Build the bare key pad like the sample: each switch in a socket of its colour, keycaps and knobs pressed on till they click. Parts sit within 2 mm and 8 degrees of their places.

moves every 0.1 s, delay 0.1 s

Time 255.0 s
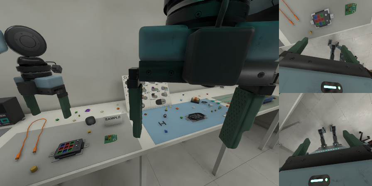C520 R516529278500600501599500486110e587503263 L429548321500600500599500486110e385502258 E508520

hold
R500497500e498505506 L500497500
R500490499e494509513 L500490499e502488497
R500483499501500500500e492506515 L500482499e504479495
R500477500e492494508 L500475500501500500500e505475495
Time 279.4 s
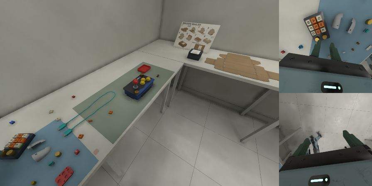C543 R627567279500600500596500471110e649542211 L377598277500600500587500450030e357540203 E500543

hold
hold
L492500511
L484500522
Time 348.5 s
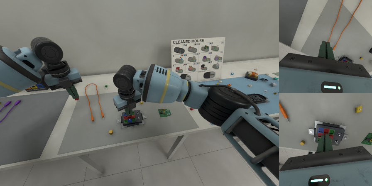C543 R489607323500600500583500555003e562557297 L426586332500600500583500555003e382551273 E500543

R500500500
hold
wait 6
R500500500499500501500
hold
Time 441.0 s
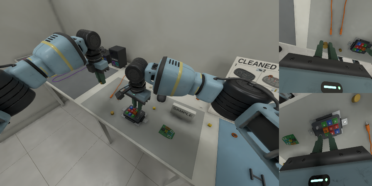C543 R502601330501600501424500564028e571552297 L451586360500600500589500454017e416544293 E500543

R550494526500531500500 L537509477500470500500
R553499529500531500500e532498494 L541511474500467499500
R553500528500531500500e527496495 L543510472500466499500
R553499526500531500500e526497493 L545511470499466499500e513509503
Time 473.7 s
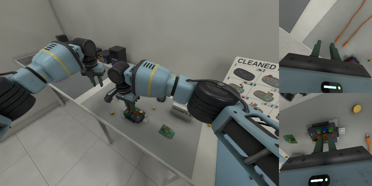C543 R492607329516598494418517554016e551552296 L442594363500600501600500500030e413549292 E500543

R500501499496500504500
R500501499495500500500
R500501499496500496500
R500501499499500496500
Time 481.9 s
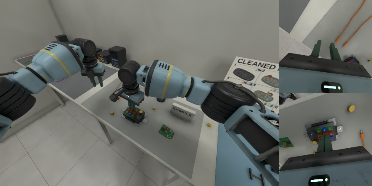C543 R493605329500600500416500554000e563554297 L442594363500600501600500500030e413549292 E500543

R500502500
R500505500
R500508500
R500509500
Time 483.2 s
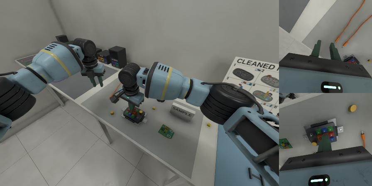C543 R493607330500600500416500555000e563556297 L442594364500600501600500500030e413549293 E500543

R507466500500517500500 L512497497
R518456499500531500500 L526493491
R537466499499538500500 L538491487
R553481499499539500500 L546490485e514494505
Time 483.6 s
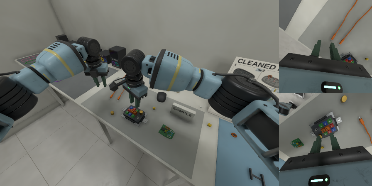C543 R499593329499600500437499578030e568549298 L450592361500600501600500500030e414549293 E500543

R562491499499539500500 L553489483
R564496498499539499500e555499487 L556488482
R563497498499539499500e553498483 L557488481
R562497498499539500500e550499480 L556487482
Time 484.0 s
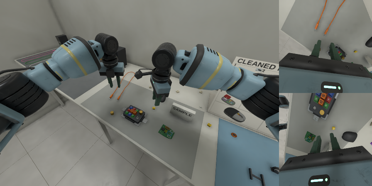C543 R525589329500600500492500600030e590548294 L473587354500600501600500500030e422547295 E500543

R562497498499539500500 L550489484
R563498498499539500500 L543491486
R562497498499539500500 L532493489
R562498498499539499500 L523495492
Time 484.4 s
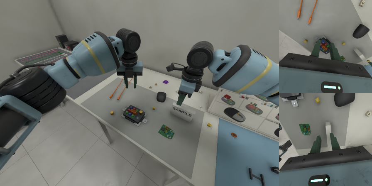C543 R549588328499600500543500590030e612548284 L492583347500600501600500500030e436545297 E500543

R561504499499538499500e534498470 L512497496
R559511499499538500500
R552517498499539500500
R542520498499538499500
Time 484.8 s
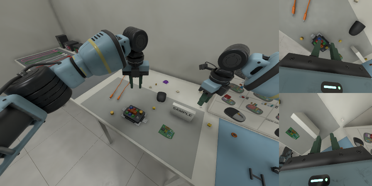C543 R576590327499600500586501551030e628548270 L498581345500600501600500500030e440544297 E500543

R531518499500532499500
R522514499500524500500
R511508500500513500500
hold
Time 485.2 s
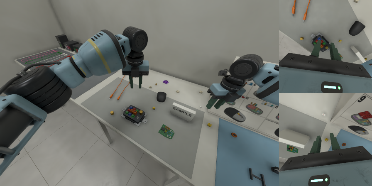C543 R592598326499600500600501502030e634551262 L498581345500600501600500500030e440544297 E500543

hold
hold
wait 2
B500498499
B499496497
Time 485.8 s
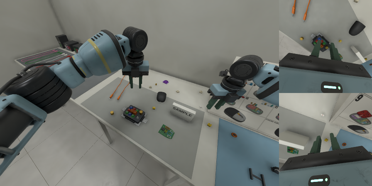C543 R592598326500600500600500501030e634552262 L498581345500600500600500500030e440544297 E500543

R501500500 B497493494
B496489492
B496486490
B495484488
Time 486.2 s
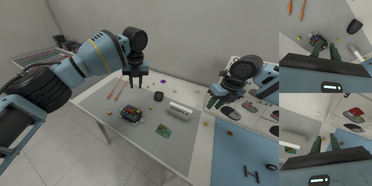C543 R592598326500600500600500501030e634552262 L498581345500600500600500500030e441544297 E500543

B494481486
B493478484
B492476482
B492474480
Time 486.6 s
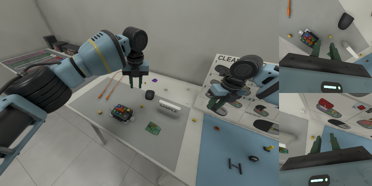C543 R592598326500600500600500501030e634552262 L498581345500600500600500500030e441544297 E500543

B491471478
B490469477
B489467476
B489466475
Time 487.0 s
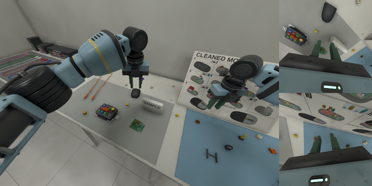C543 R592598326500600500600500501030e634552262 L498581345500600500600500500030e441544297 E500543

B488465473
B488464472
B488463472
B487462472
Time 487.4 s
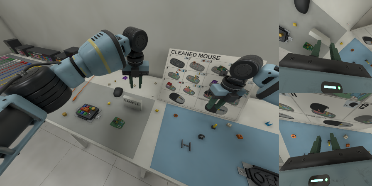C543 R592598326500600500600500501030e634552262 L498581345500600500600500500030e440544297 E500543

B487461471
B487461471
B487462471
B488462471
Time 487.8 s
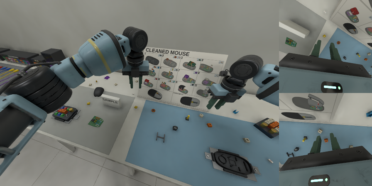C543 R592598326500600500600500501030e637552260 L498581345500600500600500500030e444544297 E500543

B488462471
B488463472
B488464473
B488466474
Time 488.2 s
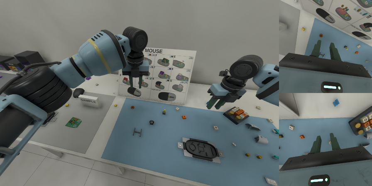C543 R592598326500600500600500501030e634552262 L498581345500600500600500500030e440544297 E500543

B489467475
B490468476
B490470477
B491472479
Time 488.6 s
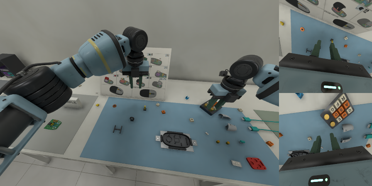C543 R592598327500600500600500501030e634552262 L498581345500600500600500500030e440544297 E500543

B492474481
B493477483
B493479485
B494482486
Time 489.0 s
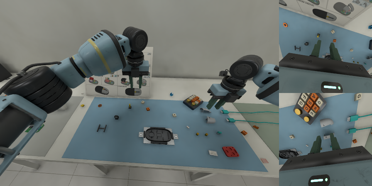C543 R592598327500600500600500501030e636552261 L498581345500600500600500500030e442544297 E500543

B495485488
B496488491
B497491493
B498493495
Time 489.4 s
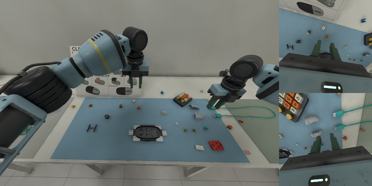C543 R592598327500600500600500501030e635552262 L498581345500600500600500500030e441544297 E500543

hold
hold
hold
hold
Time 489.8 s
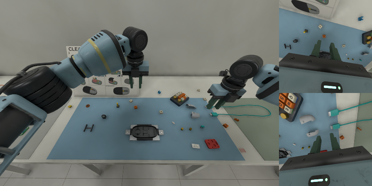C543 R592598327500600500600500501030e634552262 L498581345500600500600500500030e440544297 E500543

hold
hold
R504500510 L500514500
R508500521 L499527500
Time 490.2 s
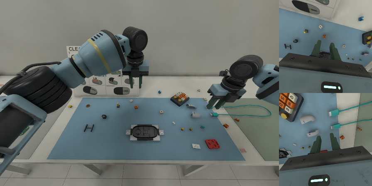C543 R592598327500600500600500501030e634552262 L498581345500600500600500500030e440544297 E500543

R512500531 L498530500
R515500537 L499524500
R516500541 L500514500
R517501543
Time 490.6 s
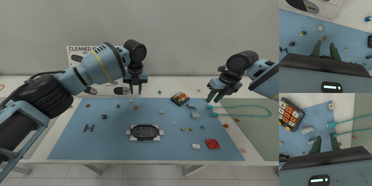C543 R596598337500600499600500501030e629552269 L497591345500600500600500501030e439550297 E500543

R516501540 L500501500
R514500535
R511500527
R508501519
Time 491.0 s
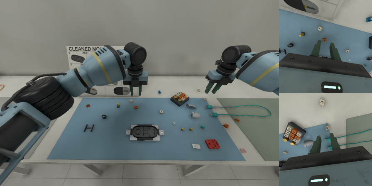C543 R603598356499600499600501501030e617551280 L497594345500600500600500500030e439551296 E500543

R505500510
hold
hold
hold
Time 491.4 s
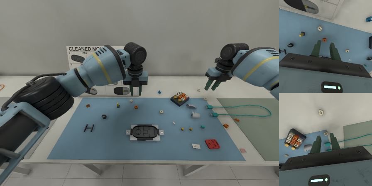C543 R606598361500600499600500501030e611550284 L497593345500600500600500500030e439551296 E500543

hold
R500514495500499500500e508504493 L500513494500492500500
R500528490500497500500 L500526488500484500500
R500534489500497500500 L500531487500481500500
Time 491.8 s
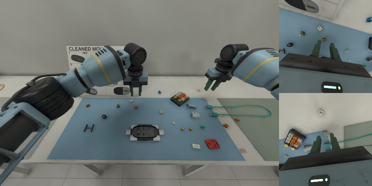C543 R606600360500600500600500502030e613550283 L498595344500600501600500505030e438553296 E500543

R499532492501497500500 L500530491500482500500
R499526496 L500526495500489500500e497512498
R500520499 L500520499
R500511500 L500511500
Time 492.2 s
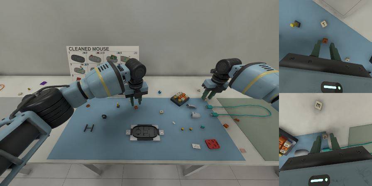C543 R605614356500600500600500506030e616557280 L498608340499600500596500529030e435560295 E500543

hold
R500506500499500500500
hold
hold
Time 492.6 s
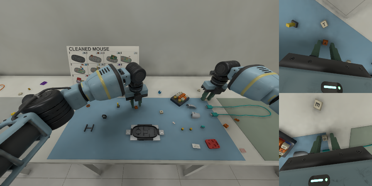C543 R606615357499600500600501506030e616558280 L498611340500600501596500529030e435562295 E500543

hold
hold
L500500501
L500500502
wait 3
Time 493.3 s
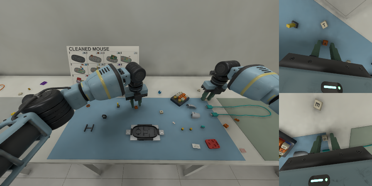C543 R606615357499600500600501506030e616558280 L498611340500600501596500529030e435562295 E500543

R499500500500500500497 L500488500
R498496499 L500475501500502500500
R499495499 L500466503500510500500
R500496500500500499497 L501464505500518500500
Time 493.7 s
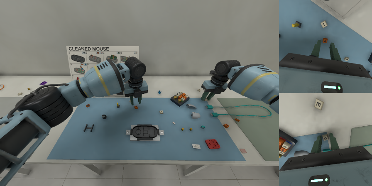C543 R605615356499600500600501506027e616557279 L497606340500600501596500528030e435559295 E500543

L500472510500519500500
R500500500500500500497 L500484514500515500500
L500493510499508500500
R500500500500500500497 L500498503500503500500
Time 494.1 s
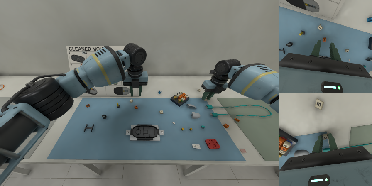C543 R605614356500600500600500506021e616557280 L497594344500600501600500503030e438552296 E500543

L500500500
R500500500500500500497
R500500500
hold
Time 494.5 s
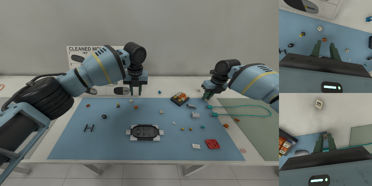C543 R605614356500600500600500506017e616557280 L497593345500600501600500500030e439551297 E500543

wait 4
L500501499
hold
L500500500
hold
L500500500500503500500
L500503496500518501500
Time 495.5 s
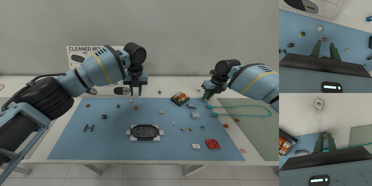C543 R605614356500600500600500506017e616557280 L498593345500600501600500500030e439551297 E500543

L500507493500533501500e495500500
L500511493499540500500e494500500
L499513493499542500500
L499517493500542500500
